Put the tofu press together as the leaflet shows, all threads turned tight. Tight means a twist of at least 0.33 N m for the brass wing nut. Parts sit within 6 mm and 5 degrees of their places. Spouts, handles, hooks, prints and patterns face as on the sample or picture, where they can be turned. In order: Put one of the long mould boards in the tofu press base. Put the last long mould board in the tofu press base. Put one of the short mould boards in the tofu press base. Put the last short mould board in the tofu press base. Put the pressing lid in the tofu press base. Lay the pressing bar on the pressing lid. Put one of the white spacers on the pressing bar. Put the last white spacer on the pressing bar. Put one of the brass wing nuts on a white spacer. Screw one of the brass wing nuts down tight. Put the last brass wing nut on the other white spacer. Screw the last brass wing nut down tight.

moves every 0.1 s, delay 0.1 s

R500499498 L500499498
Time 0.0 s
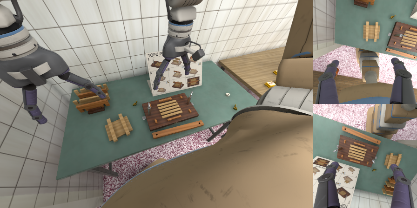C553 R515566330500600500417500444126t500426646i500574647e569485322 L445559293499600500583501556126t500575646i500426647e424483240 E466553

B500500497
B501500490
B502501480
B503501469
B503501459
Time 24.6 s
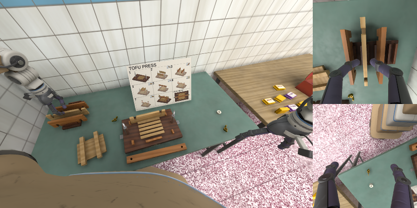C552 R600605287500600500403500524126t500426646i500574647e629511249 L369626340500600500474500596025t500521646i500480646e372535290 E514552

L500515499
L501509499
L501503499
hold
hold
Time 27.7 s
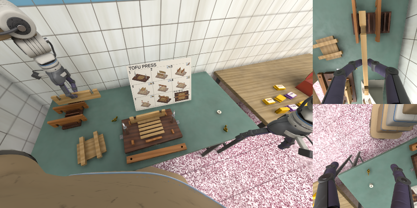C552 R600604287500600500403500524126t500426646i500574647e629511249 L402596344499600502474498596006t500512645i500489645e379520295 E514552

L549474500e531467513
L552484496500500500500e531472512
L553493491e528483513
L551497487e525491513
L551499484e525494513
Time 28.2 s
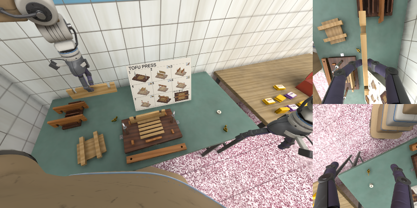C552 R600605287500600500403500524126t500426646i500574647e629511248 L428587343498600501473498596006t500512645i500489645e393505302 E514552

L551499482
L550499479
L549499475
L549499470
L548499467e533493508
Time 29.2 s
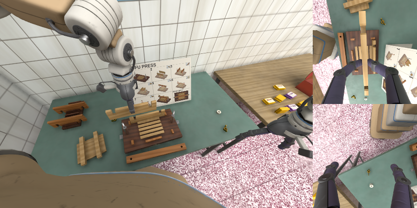C552 R600605287500600500403500524126t500426646i500574647e628511249 L477591316498600502474498596006t500512645i500489645e425500312 E514552

L539535478
L536540482e547526505
L530543486e541531504
L517544492e525537507
L505542497
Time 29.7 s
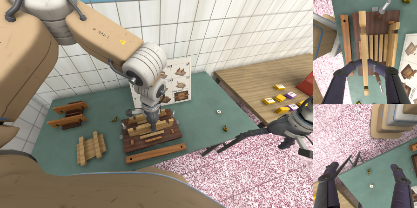C552 R599605287500600500403500524126t500426646i500574647e628511249 L496612307498600502474498596006t500512645i500489645e450513316 E514552

L499533500
L498522500
L498511500
hold
hold
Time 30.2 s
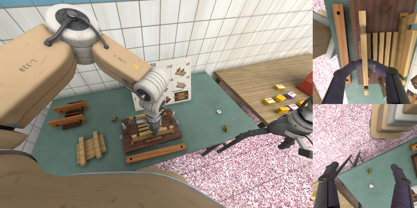C552 R599605287500600500403500524126t500426646i500574647e628511248 L496625306498600502474498596006t500512645i500489645e455525318 E514552

Li500522489
hold
hold
L498499499
L497499500
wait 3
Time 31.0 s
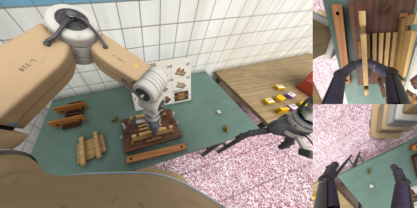C552 R599605287500600500403500524126t500426646i500574647e628511248 L496625307499600502474498596006t500512645i500489646e454525318 E514552

L498499498500499499500
L498501497
L498505497500499499500
L498509498
L498511499
L498511500
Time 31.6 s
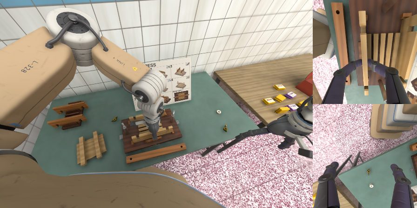C552 R599605287500600500403500524126t500426646i500574647e628511249 L496628306500600502472498596006t500512645i500489646e454527319 E514552

L499507500
Lt500488495i500517493
L499500499t500496498i500506498
Lt500501500i500499500
Lt500503500i500497500
Lt500505500i500495500
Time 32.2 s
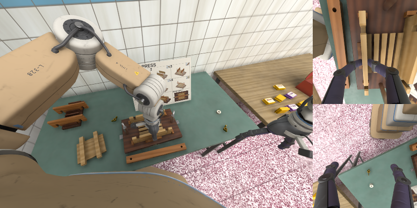C552 R599605287500600500403500524126t500426646i500574647e628511249 L495631307500600502472498596008t500513645i500488646e454530319 E514552

Lt500507500i500493500
Lt500506501
hold
hold
hold
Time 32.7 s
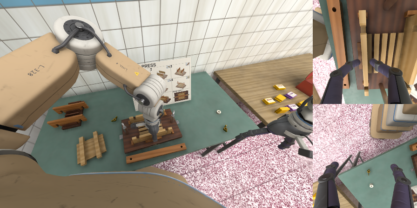C552 R599605287500600500403500524126t500426646i500574647e628511249 L495631306500600502472498596023t500520646i500481646e454530319 E514552

L498493499i500500501
L494485500
L483472505
L470462511i500499500
L461458514e455465500
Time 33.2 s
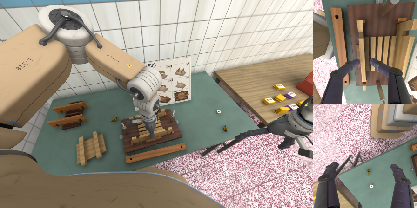C552 R599605287500600500403500524126t500426646i500574647e628511249 L491623308500600502472498596024t500521646i500480647e450526320 E514552

L457458515
L456460515
L455462516
L453472517
L450482518499500501500
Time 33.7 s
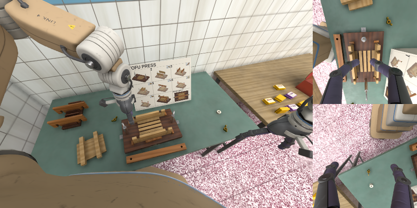C552 R600605287500600500403500524126t500426646i500574647e628511248 L470603316500600502472498596025t500521646i500479647e424510317 E514552

L448492519e452499485
L448497519e455503484
L448499518e458507483
L447499518e461509482
L447499518500500500500e465509481
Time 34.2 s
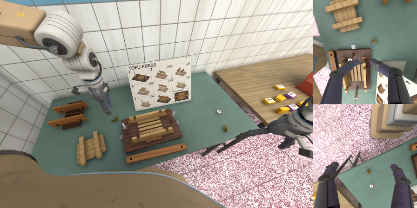C552 R600604287500600500403500524126t500426646i500574647e629511248 L444600326500600501472499596025t500521646i500479647e399510308 E514552

L449499518
L449499518
L448499519
L449499518
L448499519
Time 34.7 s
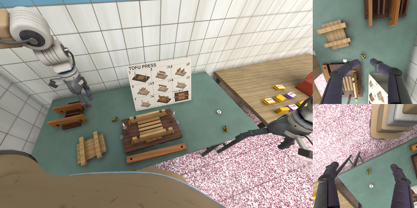C552 R600605287500600500403500524126t500426646i500574647e629511249 L417601335501600500473500596025t500521646i500479647e383516298 E514552

L449498519
L450499519e499501499
L449501519500500502500e503499503
L449505519e506501507
L452515518e508510513
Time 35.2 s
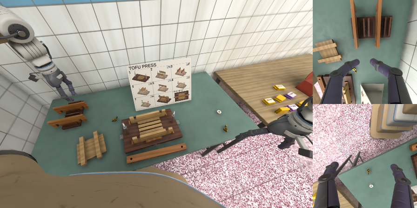C552 R600604287500600500403500524126t500426646i500574647e629511248 L391602345501600499473501596025t500521646i500479647e379519295 E514552

L455525517e509521517
L462533515501500501500e511526519
L470537511e513530519
L484535506e511528513
L496531502e505523508
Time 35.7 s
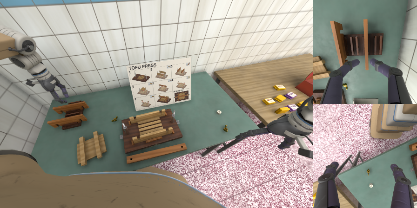C552 R600604287500600500403500524126t500426646i500574647e629511248 L371617352501600499472501596025t500521646i500479647e383529302 E514552

L501519500
L502507500
hold
L501499499
hold
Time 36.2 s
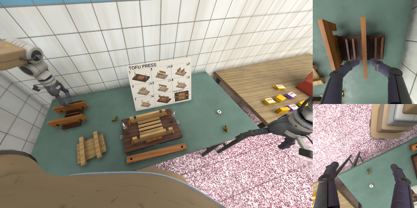C552 R600604287500600500403500524126t500426646i500574647e629511248 L371624353500600500473500596025t500521646i500479647e384535304 E514552

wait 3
L502498498
L503497498
L503497498
hold
hold
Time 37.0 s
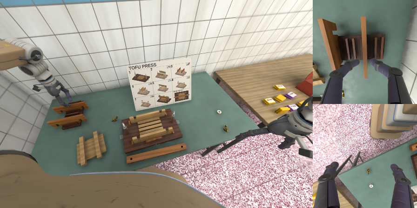C552 R600604287500600500403500524126t500426646i500574647e629511248 L371624353500600500473500596025t500521646i500479647e383534303 E514552

L501501499
L501505500
L501512500
L501516499
L501515498
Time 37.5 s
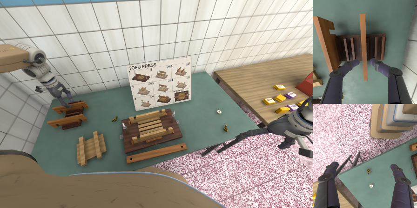C552 R600604287500600500403500524126t500426646i500574647e629511248 L372628353500600500473500596025t500521646i500479647e384536304 E514552

L501511498
L501505498
hold
hold
Lt500495500i500505500
hold
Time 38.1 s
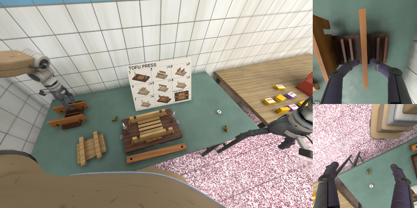C552 R600604287500600500403500524126t500426646i500574647e629511248 L372633353500600500473500596025t500521646i500479647e385539305 E514552

Lt500495500i500505500
Lt500495500i500506500
Lt500495500i500505500
Lt500495500i500505500
Li500503500
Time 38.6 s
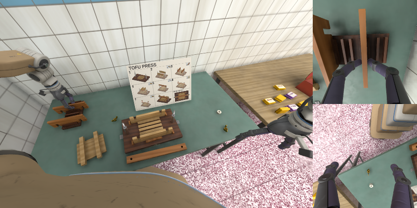C552 R600604287500600500403500524126t500426646i500574647e629511248 L372633353500600500473500596010t500513646i500486647e385539305 E514552

Lt500492496i500513494
Lt500484491i500526486
Lt500477487i500534479
Lt500478488
hold
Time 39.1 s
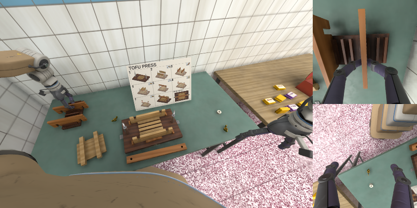C552 R600604287500600500403500524126t500426646i500574647e629511248 L372633353500600500473500596005t500510645i500488646e385539305 E514552

Li500532481
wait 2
L501492498
L501484498
L501470499
L503459498500501500500
L513451496500504500500
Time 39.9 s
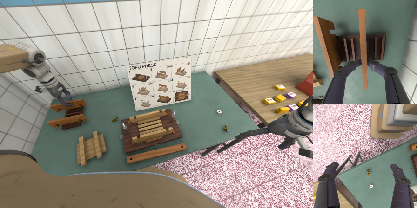C552 R600604287500600500403500524126t500426646i500574647e629511248 L372625353500600500473500596005t500510645i500488646e384536304 E514552

L525452493500508500500
L539459490500512501500
L549469488499515501500e499482495
L554482486499517500500e503486500
L556493486499518499500e507488504
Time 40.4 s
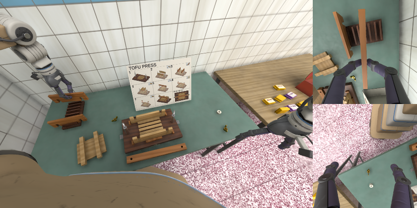C552 R600604287500600500403500524126t500426646i500574647e629511248 L388606350499600501491499600005t500510645i500488646e380525298 E514552

L555498486499517499500e510493508
L555499486499517499500
L555499486499517499500
L555500486500518499500
L555500486500518500500e525490518
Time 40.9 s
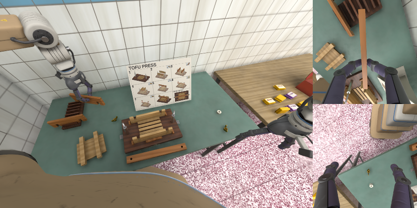C552 R600604287500600500403500524126t500426646i500574647e629511248 L416605343499600501521500598005t500510645i500488646e384521302 E514552

L555499487499517500500e531484519
L556499487499517499500e535487520
L555499486499517499500e536492519
L554499486500518499500
L554499486500518499500
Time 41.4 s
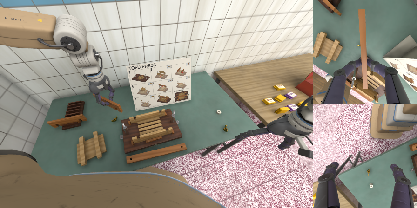C552 R600605287500600500403500524126t500426646i500574647e629511248 L443605337499600500550500587005t500510645i500488646e399516311 E514552

L554499486500517499500
L554499487500517500500
L553499487500517500500
L552499487499517499500
L552498487499517499500e549496502
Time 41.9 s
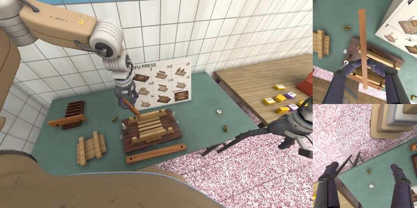C552 R600605287500600500403500524126t500426646i500574647e628511248 L471605331499600501574501567005t500510645i500488646e421514318 E514552

L553498487500517499500
L552498487501517500500
L552499487500517499500
L551499487500516499500
L547501488500515499500
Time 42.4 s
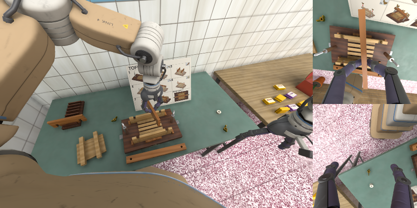C552 R599605287500600500403500524126t500426646i500574647e628511248 L498605325499600500591501542005t500510645i500488646e447513317 E514552

L534508490500512500500
L519514494500507499500
L507512498501503499500
L500505499
hold
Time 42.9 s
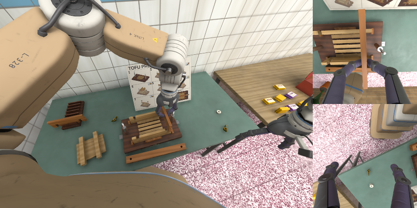C552 R599605287500600500403500524126t500426646i500574647e628511249 L511610322499600500596501528005t500510645i500488646e462517313 E514552

hold
L499499499
hold
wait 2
L497498499
L496499500
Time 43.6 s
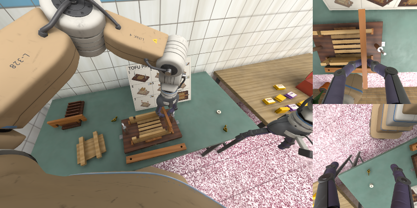C552 R599605287500600500403500524126t500426646i500574647e628511248 L511611322499600501596501528005t500510645i500488646e462518313 E514552

hold
hold
hold
L498500498
L498502497501500501500
L498509497
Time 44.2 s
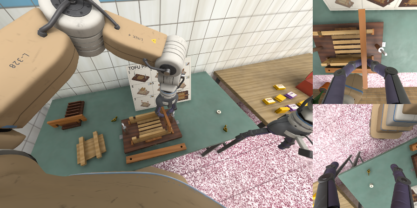C552 R599605287500600500403500524126t500426646i500574647e628511248 L510611322499600501596501528005t500510645i500488646e462518314 E514552

L499516498501500500500
L499521499
L498522499
L498523499
L498522499
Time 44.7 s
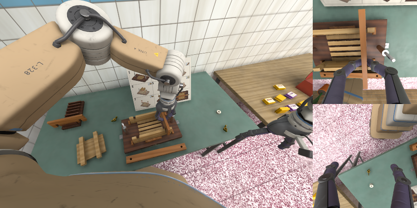C552 R599605287500600500403500524126t500426646i500574647e628511248 L510621322498600502596501528005t500510645i500488646e464523314 E514552

L499522499
L499521498
L499515499
L498508499
L498502499
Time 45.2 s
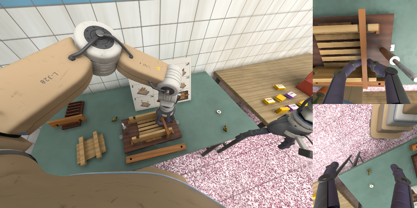C552 R599605287500600500403500524126t500426646i500574647e628511248 L510631322499600502596501528005t500510645i500488646e465531315 E514552

hold
L499499499
hold
Lt500484492i500526487
Lt500494498i500509497
Lt500501500i500499500
Lt500503500i500497500
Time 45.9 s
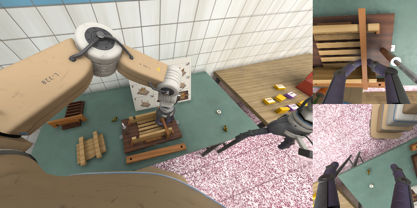C552 R599605287500600500403500524126t500426646i500574647e628511249 L510632322499600502596501528006t500511646i500488646e466532315 E514552

Lt500505500i500495500
Lt500509500i500492500
hold
Lt500505500i500496500
L499498499t500501500
